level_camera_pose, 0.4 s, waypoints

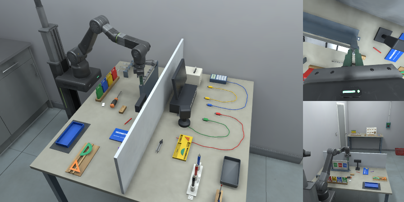R -106 950 1346, 0 100 1, 4 1 -100, 8. Base. Camera 1162, -3 64 77, 100 4 0
R474738587500600501504501400008 B500500500

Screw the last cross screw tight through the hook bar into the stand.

R473737586500600500467500406023 B500501500
